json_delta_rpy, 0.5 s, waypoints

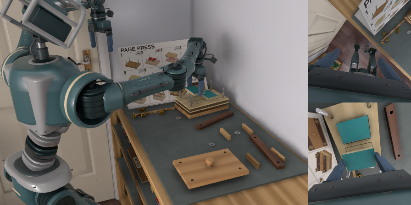R 626 -193 113, -1 1 -100, -36 -93 -1, 81. L 389 150 310, 0 0 -100, 0 -100 0, 110. Base. Camera -485 -1026 708, 64 63 -43, 69 -72 -4

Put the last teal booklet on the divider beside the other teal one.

{"right": {"position": {"x": 0.0, "y": 0.0, "z": -12.0}, "rotation": {"roll": 0.0, "pitch": 0.0, "yaw": 0.1}, "grip": 0.71}, "left": {"position": {"x": -1.1, "y": -0.2, "z": 0.8}, "rotation": {"roll": 0.0, "pitch": -0.1, "yaw": 0.0}}, "base": {"forward": -0.1, "left": 0.1, "turn_left": 0.0}}
